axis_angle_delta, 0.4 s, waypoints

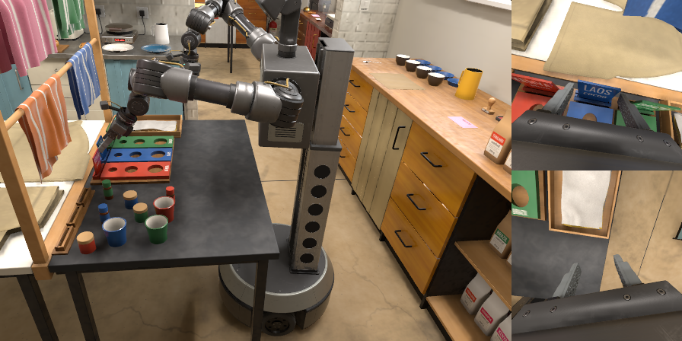R 442 -262 167, 10 1 -99, 49 -87 4, 61. L 691 107 77, 66 9 -74, 13 -99 0, 81. Base. Camera 171 1295 722, -3 -85 -52, -100 0 5

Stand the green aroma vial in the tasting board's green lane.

right position: 0.0 0.0 0.0
left position: -3.3 1.5 3.3; rotation: -0.04 0.97 -0.24 1.9; gripper: 7.8
base: 0.0 0.0 0.0
